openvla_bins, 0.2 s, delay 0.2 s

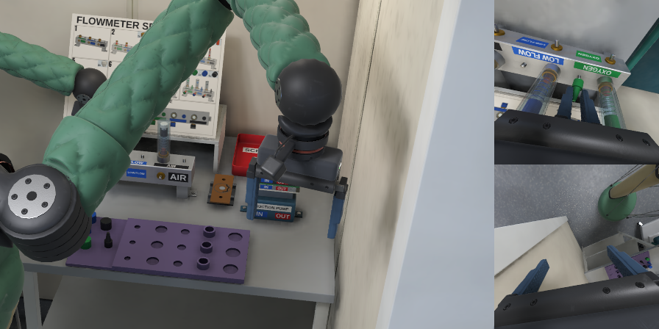R 65 79 1192, -7 84 54, -96 -21 20, 110. L -380 -71 2135, -3 56 83, -99 -9 3, 15. Base. Camera 1272, 7 -84 -54

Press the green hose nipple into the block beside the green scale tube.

128 128 128 128 128 128 255 128 130 129 128 128 128 0 128 128 128
